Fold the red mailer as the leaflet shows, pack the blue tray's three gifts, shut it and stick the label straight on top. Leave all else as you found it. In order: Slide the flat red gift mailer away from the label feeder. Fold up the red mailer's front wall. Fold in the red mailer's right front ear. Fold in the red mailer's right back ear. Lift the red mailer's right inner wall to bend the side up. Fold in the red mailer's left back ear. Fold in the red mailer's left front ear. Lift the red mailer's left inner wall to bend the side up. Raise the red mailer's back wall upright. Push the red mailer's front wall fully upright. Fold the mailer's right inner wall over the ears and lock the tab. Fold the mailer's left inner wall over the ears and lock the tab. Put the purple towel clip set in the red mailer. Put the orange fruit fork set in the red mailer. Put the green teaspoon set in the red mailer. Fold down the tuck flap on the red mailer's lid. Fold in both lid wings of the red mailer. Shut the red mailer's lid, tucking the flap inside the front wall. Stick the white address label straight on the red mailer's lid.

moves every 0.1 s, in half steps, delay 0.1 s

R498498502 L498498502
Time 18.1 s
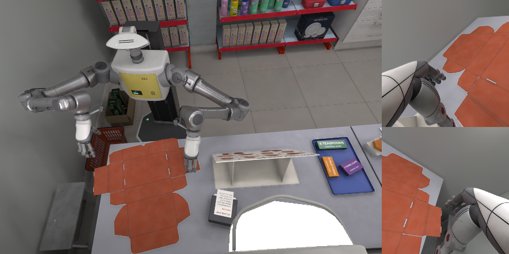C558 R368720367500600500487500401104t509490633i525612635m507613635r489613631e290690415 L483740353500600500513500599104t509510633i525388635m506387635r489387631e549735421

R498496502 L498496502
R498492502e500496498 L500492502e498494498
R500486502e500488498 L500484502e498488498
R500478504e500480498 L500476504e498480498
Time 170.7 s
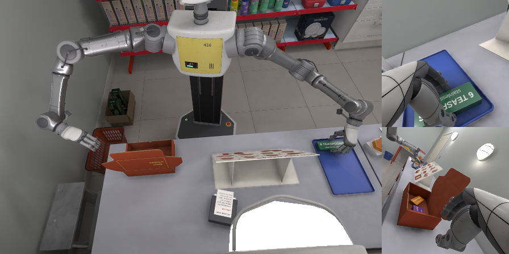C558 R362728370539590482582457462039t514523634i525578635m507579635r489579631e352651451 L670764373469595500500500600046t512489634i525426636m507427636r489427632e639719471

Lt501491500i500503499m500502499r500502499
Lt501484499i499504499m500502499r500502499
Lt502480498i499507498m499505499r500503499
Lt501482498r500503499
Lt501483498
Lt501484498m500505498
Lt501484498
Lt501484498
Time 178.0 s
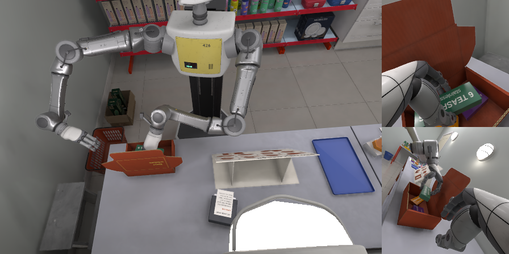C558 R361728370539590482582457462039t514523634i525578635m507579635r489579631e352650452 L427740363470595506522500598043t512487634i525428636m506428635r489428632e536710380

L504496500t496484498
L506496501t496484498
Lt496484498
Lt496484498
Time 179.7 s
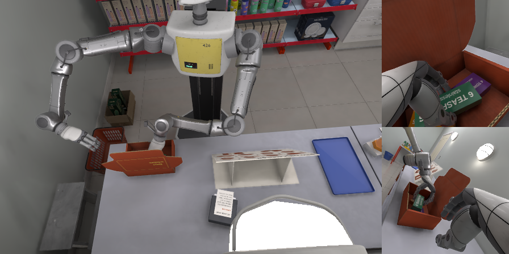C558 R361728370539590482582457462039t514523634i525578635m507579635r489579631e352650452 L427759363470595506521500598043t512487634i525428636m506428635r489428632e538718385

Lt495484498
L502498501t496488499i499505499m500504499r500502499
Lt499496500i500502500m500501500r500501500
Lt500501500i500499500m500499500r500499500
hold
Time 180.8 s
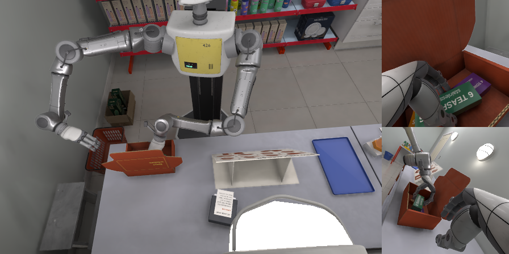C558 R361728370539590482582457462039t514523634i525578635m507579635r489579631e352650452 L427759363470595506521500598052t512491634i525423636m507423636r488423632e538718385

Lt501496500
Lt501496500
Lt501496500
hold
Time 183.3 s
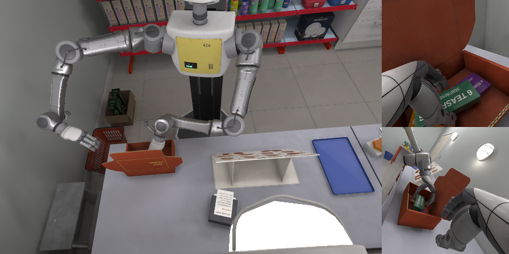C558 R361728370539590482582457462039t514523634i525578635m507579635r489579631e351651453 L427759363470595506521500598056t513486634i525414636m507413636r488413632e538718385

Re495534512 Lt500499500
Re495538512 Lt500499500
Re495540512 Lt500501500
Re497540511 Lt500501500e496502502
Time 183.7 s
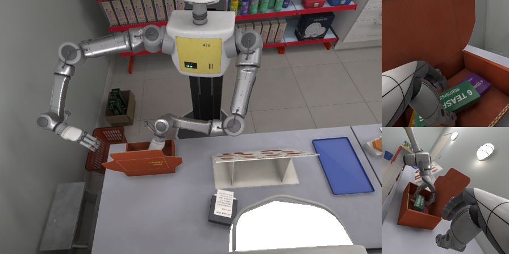C558 R361728370539591482582458462039t514523634i525578635m507579635r489579631e350658457 L427759363470595506521500598056t513486634i525414636m507413636r488413632e538718385

Re499540507
Re501538506
Re501542506
hold
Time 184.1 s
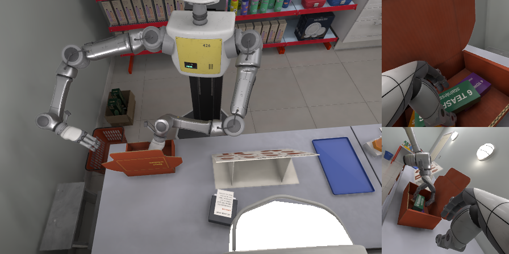C558 R361728370538591482582458462039t514523634i525578635m507579635r489579631e349665460 L427759363470595506521500598057t512487634i525414636m507413636r488413632e538719385

hold
Lt500499500
hold
hold
R507494492510510493500t500502500i500498500m500497500r500497500 L503462501500498500500t501497500i500503500m500503500r500503499e494478492
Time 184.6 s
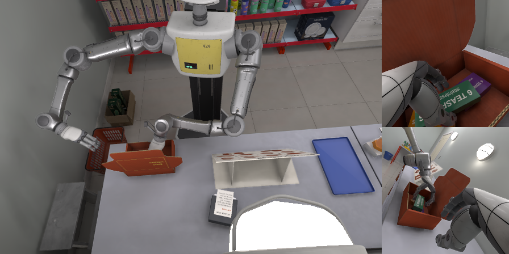C558 R361728370539590482582457462039t514523634i525578635m507579635r489579631e349667461 L427759363470595506521500598057t512487634i525414636m507413636r488413632e538719385

R511492483520522486500t501504500i500496500m500495500r500495500 L503428501t501494500i500507500m500507500r500507499e491464482
R511490478523526484500r500495500 L505412504t502491500i500510500m500510500r500510500e489462479
R511492478523526484500t501504500i500496500m500495500r500495500 L507418510500498500500t502489500i500511500m500511500r500511500e488470481
R511490477522526482500t501503500i500496500 L510416515499494498500t502489500i500506500m500506500r500505500e485468483
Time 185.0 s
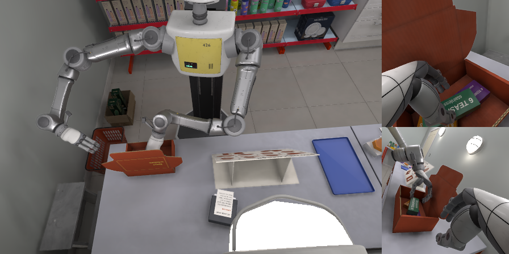C558 R363727367544589487573456448032t515526634i525575635m507574635r489575631e349667460 L428748363470595506520500598045t513482634i525421636m507420636r488420631e537714382

R511494477522528482500t500503500 L516418519496492497500t501491500i500505499m500506499r500505500e482470487
R510494475522528482500t500503500i500499500 L518418518494490496500t500497499i500505499m500503499r500503500e483458480
R510494475522526482500t501512497i499495499m500496499 L517416511491492496500t501487496i499511497m500507498e485430467
R510492475520526483500t500501500i500499500m500499500 L516416505490494494500t500499500i500501500m500501500e487402457
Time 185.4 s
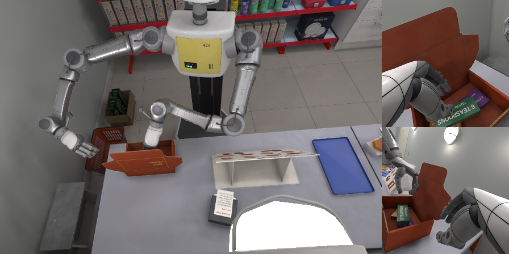C558 R365726362554584493555458428026t515529634i525571635m507571635r489572631e350668458 L430730366470595502515503599026t515470634i525429635m507428635r488427631e535707378

R507492474520526483500t500505499i500497500m500498500 L513416500488496495500t500496500i500501500m500501500e492390457
R507494474522526482500t499495502i501502501m500502501 L511414499487496496500t500489497i499505499m500503499e492384462
R509494473521526480500 L509414495485498497500t499503501i500498501m500499501e492386471
R510494472521526480500 L506414490485498497500i500496501e493406481
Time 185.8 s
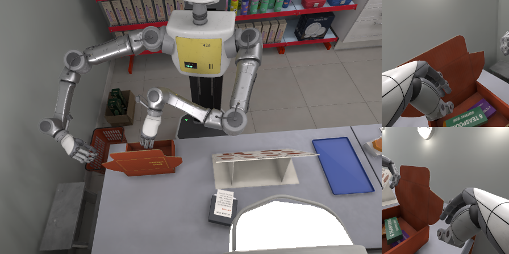C558 R366725356564577495535465413019t516534633i525569635m507569635r489571631e350669456 L433713366473596493512511599015t516464633i524434634m507431634r488429631e533686370

R510494472521526480500 L504418487485500497500e493430490
R510494472522524482500 L503420480483498497500e493444495
R512494471522524482500 L504422473484496499500e494450496
R517494471522524482500 L506434459488490499500e495458498
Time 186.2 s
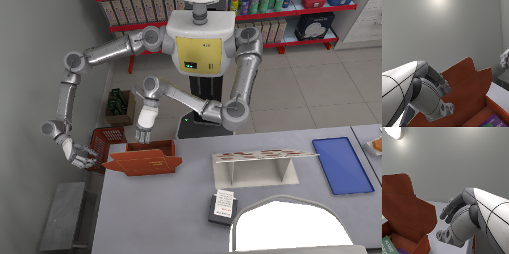C558 R368724349574567494514477404023t515531635i525571635m507571636r489571631e351669454 L433696362476595481511522597023t515469634i524430635m507430635r488429631e532669367

R519494472522524482500 L512448444493484499500e499462498
R521494471522524482500 L517470433497480499500
R520496474523524484500 L521488431502478499500
R514496484515516490500 L516498456503484501500
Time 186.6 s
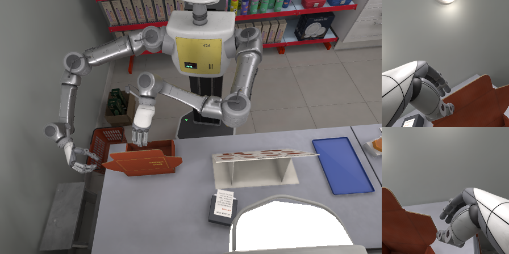C558 R372723343581558492495493400024t515531635i525571635m507571636r489571631e351668451 L435685350479594474501527596024t515469634i524430635m507430635r488429631e532661366

hold
L502498504500500500500
hold
R504496503
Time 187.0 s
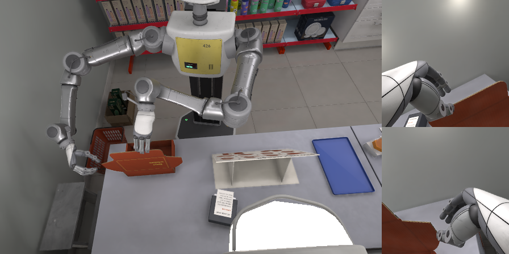C558 R373722340583555490488500401024t515531635i525571635m507571636r489571631e351667451 L437685345481595474495526597024t515469634i524430635m507429636r488429631e532661366

R507496501t501503500i500498500m500498500r500498500 L504502500t500498500i500501500m500502500r500502500
R524496503t500504499m500499499r500496500 L504522498t500499500i501500500m500501500r500504500
R541496506t501512497i499494499m500496499 L503544501t501490498i500505499m500503499
R550498506t500501500i500497500m500497500 L501556502t500499500i500501500m500502500r500501500
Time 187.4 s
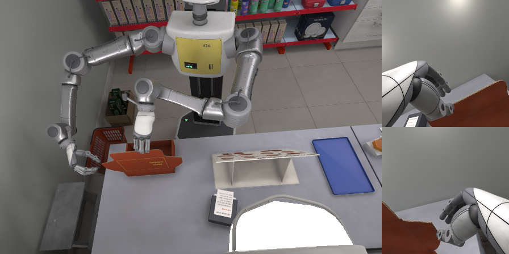C558 R375722340583555490488500401020t516533634i525569636m507570635r489570631e351666451 L437687344481595474495526597022t515468634i525430635m507431636r488430631e532662366

R547496505t500505499i499496499m500498500 L503550501t500498500i500501500m500501500r500501500e501526502
R531498504t499496501i500501500 L503532501t500490497i499506499m500504499
Lt500501500i500500501m500501500
L502500504t500498500i500501500m500502500
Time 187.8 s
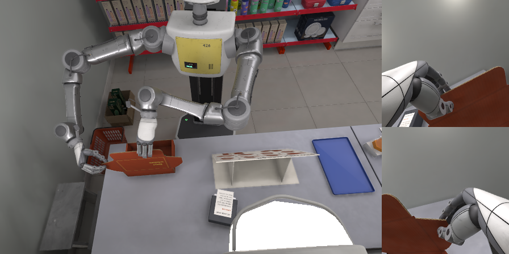C558 R383722341583555490488500401012t517538633i524565635m507567635r489568631e351665453 L437697344481595474495526596014t516463633i525433635m507433635r488432631e533668367

Lt499506502i501498501m500499501
hold
Lm500499500
R505496502
R506494504
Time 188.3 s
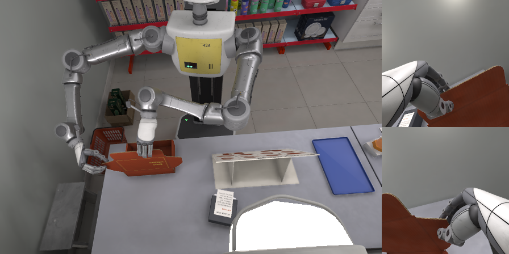C558 R383722341583555490488500401016t516535634i524567635m507567635r489568631e351666453 L437697344481595474495526597015t516465634i525434636m507434636r489433631e533668367

R506494504
hold
hold
hold
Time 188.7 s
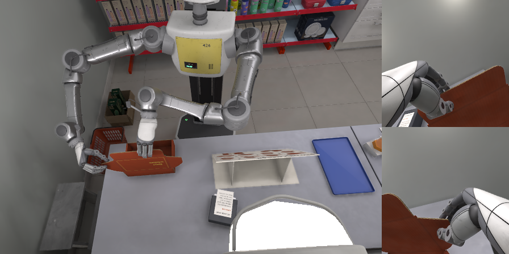C558 R384722341583555490488500401016t516535634i524567635m507567635r489568631e351665453 L437697344481595474495526597016t516465634i525434636m507433635r489433631e533668367

Rt500502500i500498500m500497500r500496500 Lt501497500i500504500m500503500r500503500
Rt501504500i500496500m500496500r500495500 Lt501495500i500506500m500505500r500505500
Rm500496500r500495500 Li500506500m500505500r500505500
Rt500503500i500496500m500496500r500495500 Lt501496500i500507499m500505500r500505500
Rt500503500i500496500m500496500r500495500 Lt501496500i500507499m500505500r500505500
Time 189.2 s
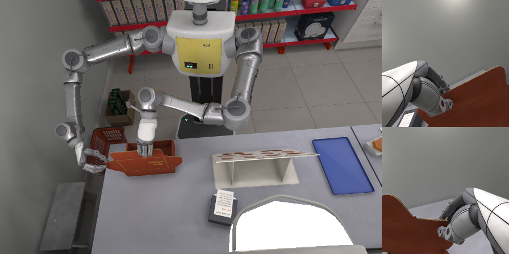C558 R384722341583555490488500401008t517539634i525563635m507563635r489563631e351665453 L437697344481595474495526597006t517461634i525439636m507438635r489438631e533668367

Ri500496500m500496500r500494500 Lm500505500r500505500
Rt500503500i500496500m500496500r500500499 Lt500501500i499501500m500503500r500505500
Rt500499500i500496500m500496500r500501499 Lt501486495i498507497m500503498r500505500
Ri500496500m500496500 Lt503472487i496515493m499506496
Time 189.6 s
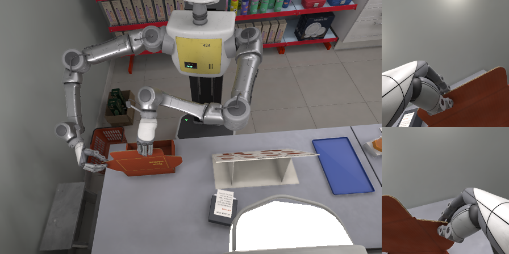C558 R384722341583555490488500401002t517540634i525559635m507558635r489560631e351665453 L437697344481595474495526597001t517460635i525443636m507443636r489443632e533668367

Rt501513495i499494497m500497498r500499500 Lt505462480i496520489m499509494r500506497
Rt503528488i498488494m499494496r500497499 Lt504464481i496520490r500507497
Rt504533484i497486492m499493495r500496499 Lt504465482i496521490m500509495
Rt503530486m499491495 L503498505491498500500t504465482r501507497
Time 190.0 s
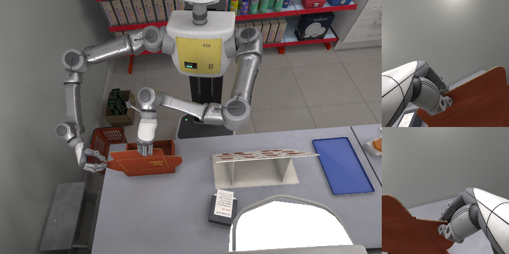C558 R384722341583555490488500401000t517543633i525556634m506558635r489560631e351665453 L436698344481595474495526597000t517457633i523444635m506444634r488444632e533668367

Rt504532484i496484492m500490495r500495498 L503502514477498498500t504466482
R501496502t504533483i497482491m500489494 L502504521466500499500t504465482r501508496
Rt504534482i496483491r500495498 L501506524463500499500t504465482
Rt504534482 L500506522462500499500t504466482
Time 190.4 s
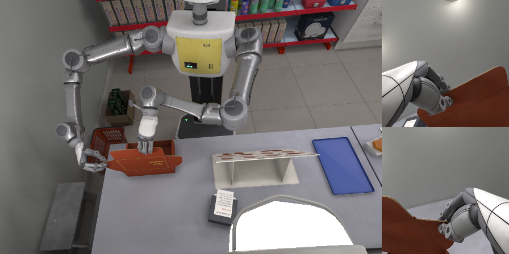C558 R384722341583555490488500401000t517543633i525555634m508557635r489559631e351665453 L437698346481589458495542591000t517457633i526443635m507444634r489444632e531668367

Rt504534482 L500508522462500497500t504466482e477496507
Rt504534482 L500510522462500497500t504466482i494521489
Rt504534483 L500514522461500498500t503466482
Rt504534483 L502514521465500498500t503466482
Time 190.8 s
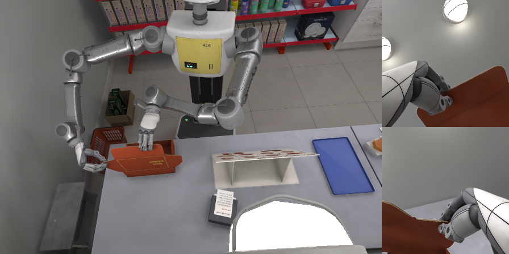C558 R384722341583555490488500401000t517543633i524555634m508557635r489559631e351665453 L436698349482575436496565576000t518456633i526443636m507443634r489444632e526668368

Rt504534483i497484492 L502514517474500498500t503467482i494523488
Rt504534483r500494497 L489514519482504500500t503467483e489564514
Rt504534482 L487514518483506502500t503468483e509668536
Rt504534482i493486493 L505516511477498498500t503468483i495524488e520708557
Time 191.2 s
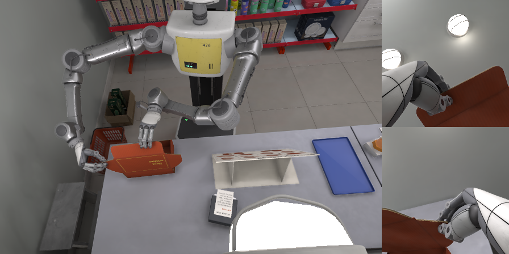C558 R383722341583555489487500401000t517543633i529554634m508557635r488560631e351665453 L435700353481562424498577564000t518456633i525442636m507443634r489445631e523673371

Rt504534482i493487493 L515522508467494497500t504466482i496523489r500505498e514650554
Rt504534482 L511532512461496498500t504467482e506580538
Rt504534482i495485492 L505540518460500500500t504467482e503552528
Rt504534482r501495498 L504550516462500499500t504468483r500507497e504554529
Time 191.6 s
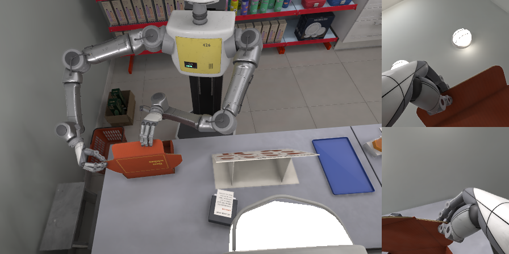C558 R384722342583555490488500401000t517543633i530554634m508557635r488559630e351665453 L436702356484544411498590544000t518455633i524441636m507442635r489443632e525703380

Rt504534482 L503562510466500499500t504468483e506564538
Rt504534482i493484492 L505558506475500499500t504468483r500508496e508558537
Rt504533482 L505534504t504466482i497521490e503534523
Rt504533483 L504512500t504465481i497519491
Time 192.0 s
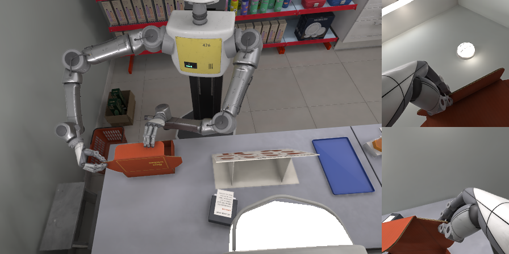C558 R384722341583555490488500401000t517543633i522556634m508557634r489559630e351665453 L436712358484523404499597524000t517457634i524444635m507443634r488443632e526714386

Rt504533482m498489494 Lt504464481r500507497
Rt504534482m498490495 Lt504464481
Rt504534482 Lt504464480i496518491
Rt504534482 L504506500t502479491i497510496m499505498r500504498
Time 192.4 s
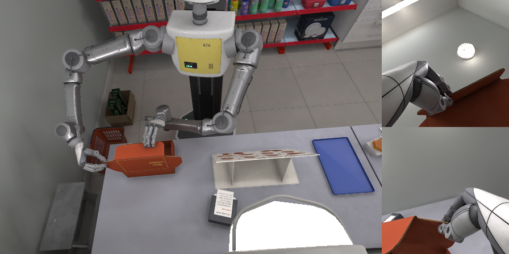C558 R384722341583555490488500401000t517543633i519555634m506557634r489558630e351665453 L436712358484523404499597523000t517457634i525444635m507443634r488443632e527716387

Rt504534483 L504514500504498500500t500498500i500501500m500501500r500501500e500516513
Rt503534483 L503518501507498501500t500501500i501500500m500499500r500499500e501526520
Rt503534482 L503520501508500503500i501499500e502528521
Rt503534482 L500520500507500501500t500499499m500500499r500500499e501524520
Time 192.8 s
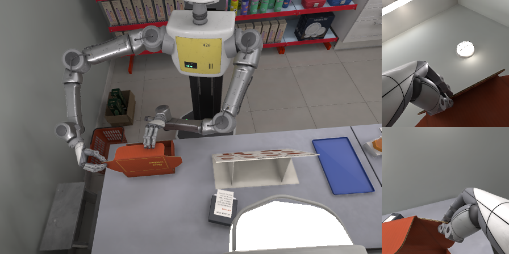C558 R384722341583555490488500401000t517543633i519555634m505557634r489558630e351665453 L436714358485526405499597526003t517460635i526442636m507440635r488440632e527718389

Rt503534482i502483491 L498520501507500501500t500499499i499500499m500501499r500500499e499522521
Rt502534482 L496520502507500501500t500501499i499497499m500499499r500498499e498522519
Rt502534483i501483492 L496520502507502501500t499505499i500490499m499495499r501496498
Rt502534482i496487493 L497520499509502500500t499509499i500486499m499491499r501491498
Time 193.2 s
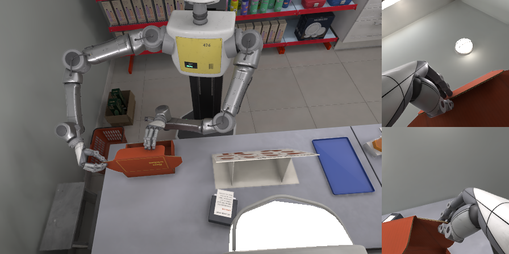C558 R384722341583555490488500401000t517543633i526555634m505557634r489558630e351666453 L435718359485529406498596530011t516464634i525439635m508434636r488434633e527723392

Rt502534482i497486493 L499518498507500501500t498512499i500486499m499489498r501489498
Rt502533483i500483492 L500518500507500501500t498509500i500491500m499489498r501490498
Rt501533483m500489494 L498518501507500501500i500496501m499493499r501492499
Rt501533483i496485493 L498518501507500501500t500501501m499497500
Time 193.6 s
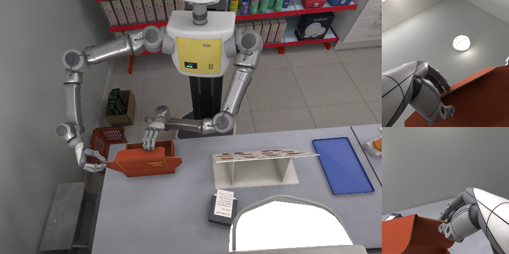C558 R384722341583555490488500401000t517543633i528555634m505557634r489558630e351666453 L434722359484533407499594534038t514475634i525424635m506419634r489420630e527725394

Rt501534482i493489495 L499516498507500501500m499501501r500499500
Rt502534482 L501490502512500501500m500503500r499503501e495494498
Rt502533483i494487494 L500442509521500502500i500502500m500506500r499505501e489474483
Rt501533483i495485493 L502410513528502502500m500507500r499505501e485468479
